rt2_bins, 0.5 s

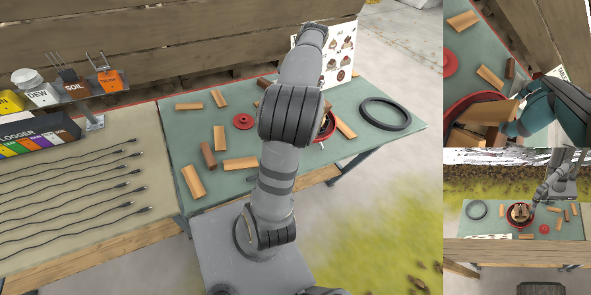R 455 -307 231, -18 -23 -96, 95 -28 -11, 29, tips 13 10 104, 13 66 105, 5 38 53. Base. Camera 7 134 638, 54 -20 -82, -34 -94 0

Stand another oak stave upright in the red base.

0 127 127 115 111 132 128 210 128 128 128 128 128 128 128 128 128 128 128 128
